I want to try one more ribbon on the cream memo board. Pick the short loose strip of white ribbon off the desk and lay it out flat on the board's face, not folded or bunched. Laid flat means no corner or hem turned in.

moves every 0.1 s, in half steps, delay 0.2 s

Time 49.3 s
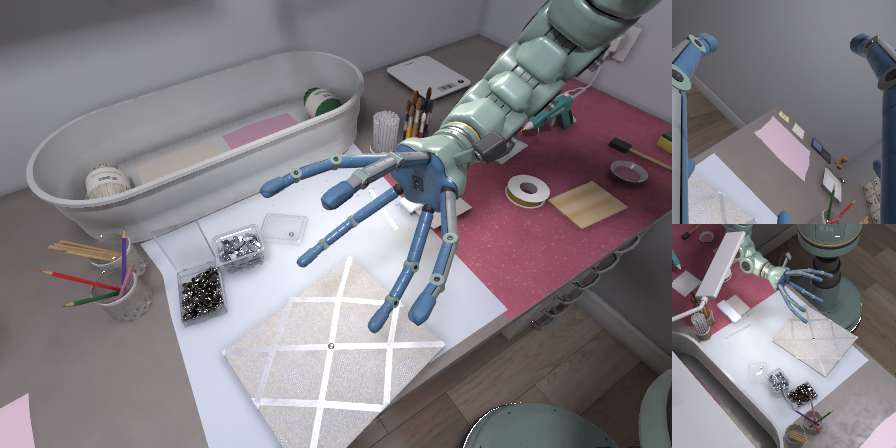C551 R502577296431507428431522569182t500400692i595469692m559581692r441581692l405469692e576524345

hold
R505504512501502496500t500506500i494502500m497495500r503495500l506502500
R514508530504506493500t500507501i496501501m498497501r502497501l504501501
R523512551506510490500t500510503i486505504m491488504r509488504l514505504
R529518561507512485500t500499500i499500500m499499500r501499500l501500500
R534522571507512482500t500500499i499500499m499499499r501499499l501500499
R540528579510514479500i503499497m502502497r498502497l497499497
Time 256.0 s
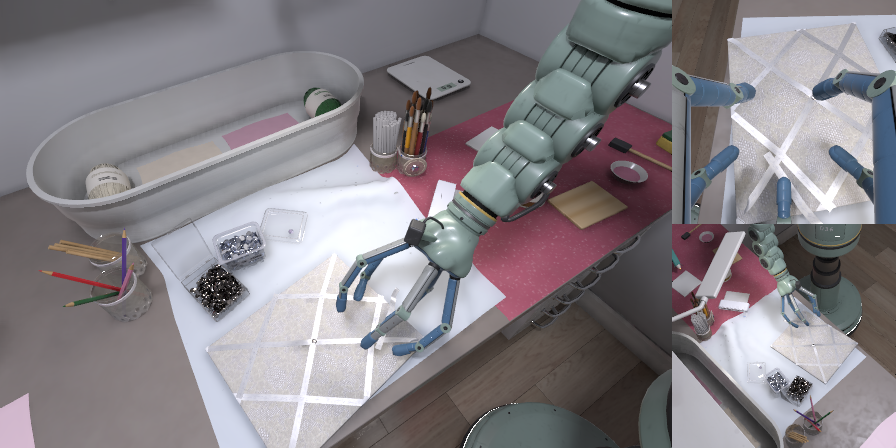C551 R512627298440571463519557580092t500448691i550484692m531542692r469543692l451484691e570520331

R488516480
R495512490
R500508497
R500506500
R500504500
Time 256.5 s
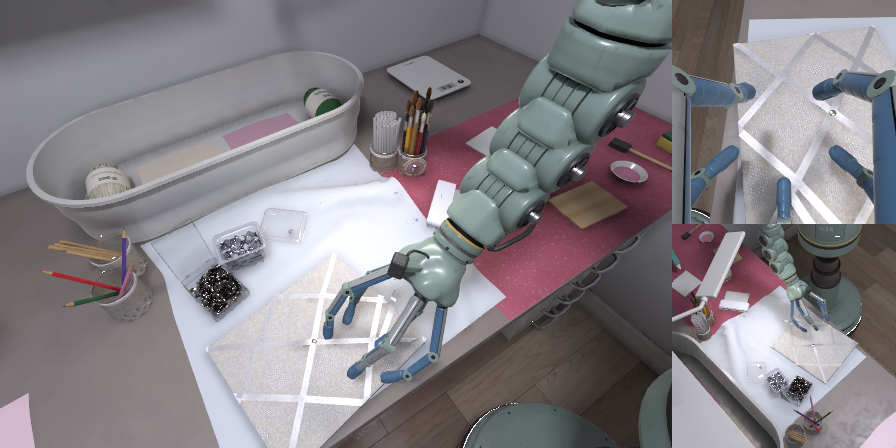C551 R509631293441572463519557580092t500448691i550484692m531542692r469543692l451484691e566523327

hold
R501502498500498500500
R501502496
R500500494500496500500
R498500490500494500500
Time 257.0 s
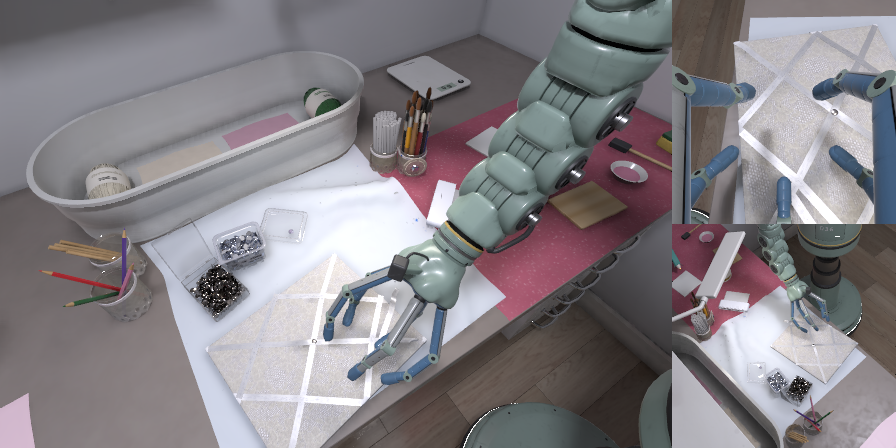C551 R509632292441572463519557580091t500448691i550484692m531542692r470542691l451484691e566524327

R498500490500494500500
R499500489500494500500
R501500490
R500500494500496500500
hold
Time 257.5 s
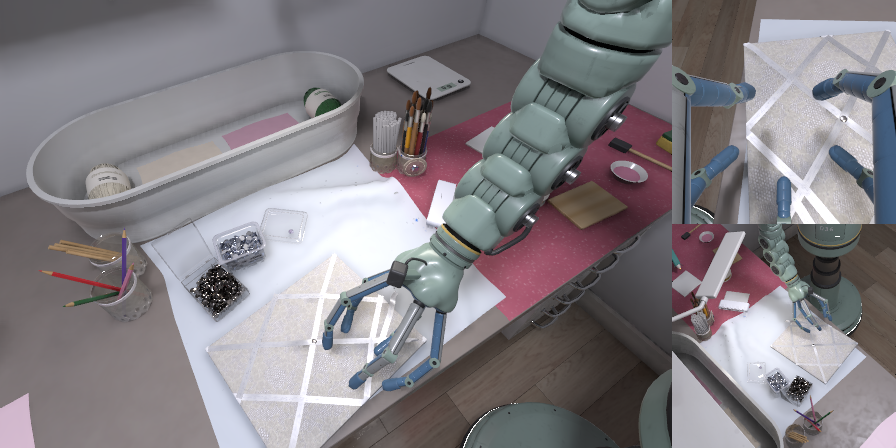C551 R509632290443572460515557581091t500448691i550484692m531542692r469542692l451484691e564524326

hold
hold
hold
hold
hold
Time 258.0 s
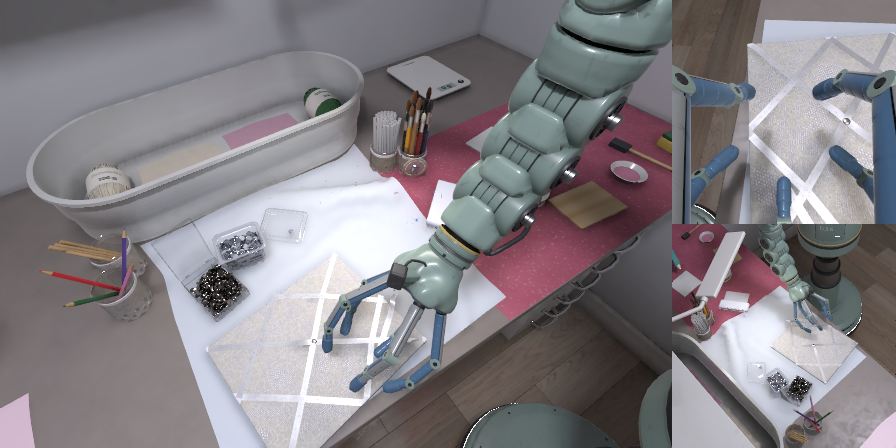C551 R509631289444572459514557581092t500448691i550484692m531542692r469542692l451484691e563523326

hold
hold
hold
hold
hold
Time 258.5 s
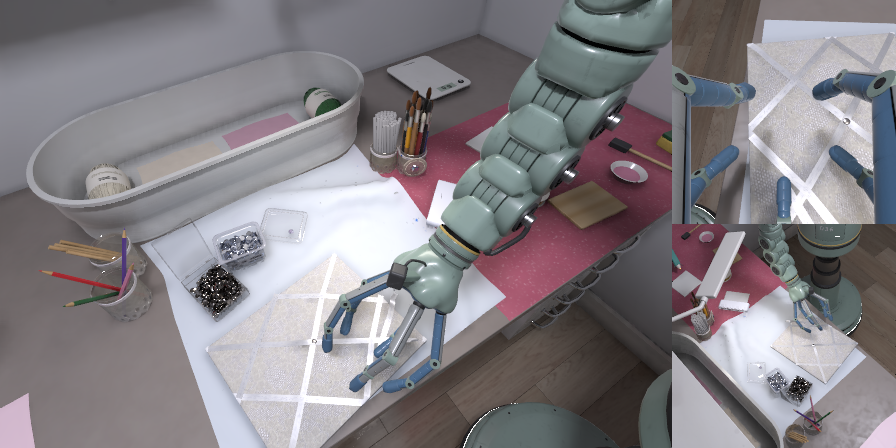C551 R509631289444572459514557581092t500448691i550484692m531542692r469542692l451484691e563523326

hold
hold
hold
hold
hold
